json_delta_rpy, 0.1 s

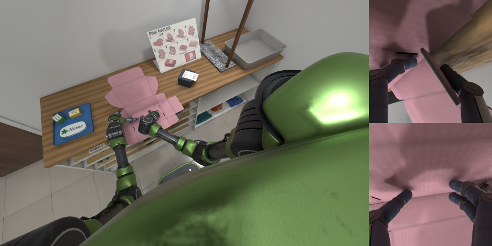R 587 -13 822, 68 17 -71, -14 99 10, 59, tips 0 -39 146, 12 38 147, -12 37 147. L 658 116 834, 58 -46 -67, 79 52 32, 60, tips 0 25 152, 12 -29 146, -12 -76 146. Base. Camera 83 -29 1594, 38 -21 -90, -48 -87 0

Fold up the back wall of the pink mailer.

{"right": {"grip": 0.52}, "left": {"grip": 0.47, "index": {"index_x": 0.0, "index_y": -4.1, "index_z": 0.4}, "middle": {"middle_x": 0.0, "middle_y": -1.4, "middle_z": -0.4}}}
